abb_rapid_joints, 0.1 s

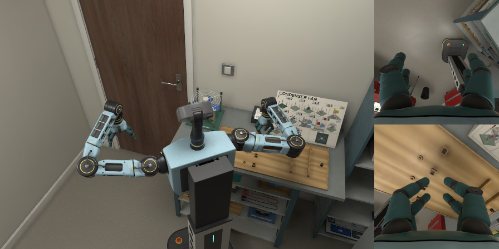R joints 101 123 -94 123 -92 99 -81, 245 -511 147, -1 1 -100, -18 -98 -1, 26, tips 18 -21 131, 19 21 131, -19 21 131, -19 -21 131. L joints 126 80 -92 121 -66 115 -44, 339 321 314, 0 0 -100, 0 -100 0, 112, tips 19 66 131, 19 -66 131, -19 -66 131, -19 66 131. Torso joints 734. Base. Camera -838 340 1457, 69 -23 -69, -35 -94 -4
T_ROB_R: MoveAbsJ [101.3,123.3,-93.8,122.5,-91.6,98.8,-80.5], vmax, fine, tool0;
T_ROB_R: g_MoveTo 25.5;
T_ROB_R: Set_thumb [18.3,-20.7,131.5];
T_ROB_R: Set_index [18.6,21.1,131.2];
T_ROB_R: Set_middle [-18.6,20.8,131.1];
T_ROB_R: Set_ring [-18.6,-21.1,130.9];
T_ROB_L: MoveAbsJ [125.6,79.8,-91.5,120.9,-65.8,114.8,-43.5], vmax, fine, tool0;
T_ROB_L: g_MoveTo 111.7;
T_ROB_L: Set_thumb [18.6,66.1,131.1];
T_ROB_L: Set_index [18.6,-66.1,131.0];
T_ROB_L: Set_middle [-18.6,-66.1,131.0];
T_ROB_L: Set_ring [-18.6,66.1,131.0];
Set_torso [734.1];
Set_base [0.0,0.0,0.0];

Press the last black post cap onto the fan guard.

T_ROB_R: MoveAbsJ [100.4,133.3,-94.3,118.1,-94.8,97.4,-85.7], vmax, fine, tool0;
T_ROB_R: g_MoveTo 25.3;
T_ROB_R: Set_index [18.6,20.6,131.2];
T_ROB_R: Set_middle [-18.6,20.5,131.1];
T_ROB_R: Set_ring [-18.6,-20.6,131.0];
T_ROB_L: MoveAbsJ [125.7,79.7,-91.5,120.9,-65.7,114.9,-43.5], vmax, fine, tool0;
Set_torso [733.2];
